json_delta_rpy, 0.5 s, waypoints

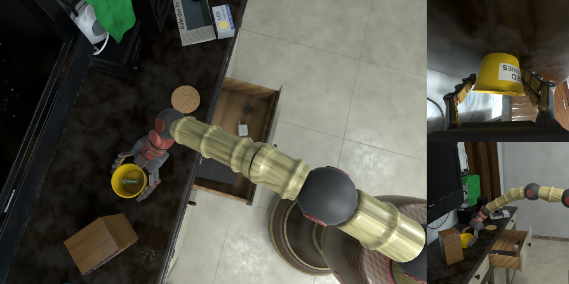R 661 -636 985, 75 19 -64, -34 93 -11, 107. Camera 447 -475 1890, -9 -16 -98, -87 49 0

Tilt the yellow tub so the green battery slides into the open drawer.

{"arm": {"position": {"x": -0.5, "y": -0.3, "z": 0.3}, "rotation": {"roll": 0.1, "pitch": 0.1, "yaw": -0.5}, "grip": 0.70}}
